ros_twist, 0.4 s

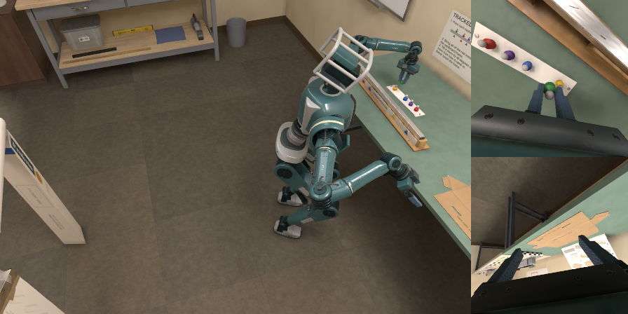R 424 -388 959, 71 -5 -70, 8 100 0, 110. L 468 495 904, 1 0 -100, -74 67 -1, 22. Base. Camera -92 -1332 2086, -17 65 -74, 97 23 -3

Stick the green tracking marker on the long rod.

right_twist: {linear: {x: 0.000, y: 0.000, z: 0.000}, angular: {x: 0.00, y: 0.00, z: 0.00}}
right_gripper: {position: 0.110}
left_twist: {linear: {x: -0.171, y: 0.128, z: 0.040}, angular: {x: 0.02, y: 0.00, z: -0.04}}
left_gripper: {position: 0.000}
cmd_vel: {linear: {x: 0.000, y: 0.000}, angular: {z: 0.000}}
